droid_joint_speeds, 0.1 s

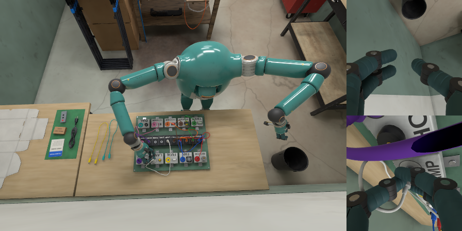R joints 66 92 -58 95 112 -47 -150, 551 -374 889, 38 38 -84, -90 36 -25, 0, tips 0 -6 143, 12 -4 142, -12 14 147. L joints 135 89 -115 124 75 -98 26, 447 422 1018, 19 61 -77, -87 46 15, 18, tips 0 18 145, 12 -17 146, -12 -18 147. Torso joints 435. Base. Camera 690 -234 1951, -38 1 -93, 3 100 -1

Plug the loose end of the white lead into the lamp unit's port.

[-0.01, -0.01, 0.00, -0.02, 0.01, 0.01, -0.02, 1.00, 0.000, 0.000, 0.000, 0.000, 0.000, 0.000, 0.000, 0.000, 0.000, 0.00, 0.00, 0.00, 0.00, 0.00, 0.00, 0.00, 0.85, 0.000, 0.000, 0.000, 0.000, 0.000, 0.000, 0.000, 0.000, 0.000, -0.001, 0.000, 0.000, 0.00]
